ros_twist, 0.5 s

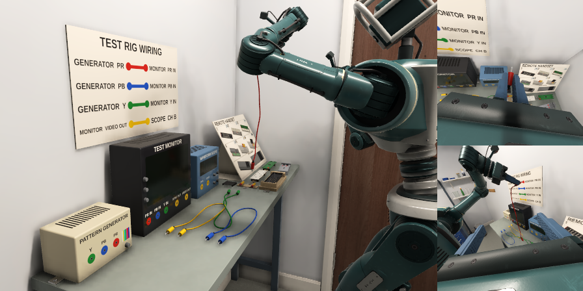R 380 -169 466, 28 96 -7, 96 -28 0, 110. L 506 93 518, 81 3 -58, 4 -100 1, 11. Base. Camera -154 1065 427, 63 -75 -19, -77 -64 1

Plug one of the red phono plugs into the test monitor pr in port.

right_twist: {linear: {x: 0.000, y: 0.000, z: 0.000}, angular: {x: 0.00, y: 0.00, z: 0.00}}
right_gripper: {position: 0.110}
left_twist: {linear: {x: 0.000, y: 0.000, z: 0.039}, angular: {x: 0.00, y: 0.00, z: 0.00}}
left_gripper: {position: 0.000}
cmd_vel: {linear: {x: 0.000, y: 0.000}, angular: {z: 0.000}}
